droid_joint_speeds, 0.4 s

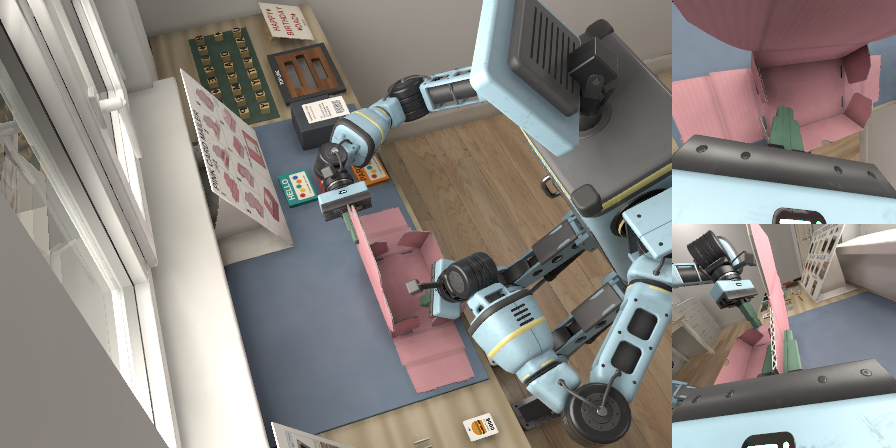R joints 77 40 -51 90 -46 55 -71, 544 -83 146, 1 99 -14, 100 -2 -10, 2. L joints 98 44 -73 125 -110 76 57, 455 91 101, 22 -38 -90, -40 -88 27, 0. Torso joints 358. Base. Camera 812 767 1326, -15 -60 -79, -95 30 -4

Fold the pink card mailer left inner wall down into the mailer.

[0.00, 0.00, 0.00, 0.00, 0.00, 0.00, 0.00, 1.00, -0.32, 0.71, 0.42, -0.42, 1.21, -0.26, -0.75, 1.00, 0.000, 0.000, 0.000, 0.000]
